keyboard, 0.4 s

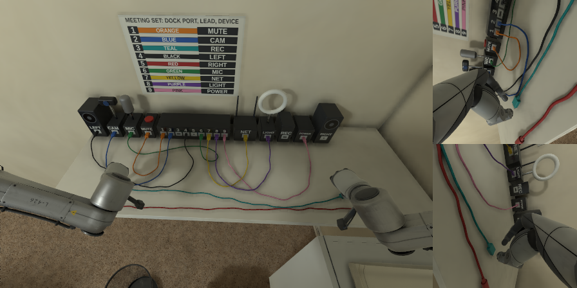R 446 588 331, 62 77 19, -29 0 96, 8, tips 16 33 134, 17 68 136, 7 47 80, -11 43 71. L -370 592 351, -64 76 1, -2 0 -100, 10, tips 15 -32 134, 16 -69 136, 7 -47 80, -11 -44 71. Base. Head 0 47. Camera 633, 0 73 68, 100 0 0

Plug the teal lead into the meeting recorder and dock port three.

R> x1 L> f12 w6 q1 x10 thumb 0 -2 -1 index 0 3 -1 middle 0 0 -1
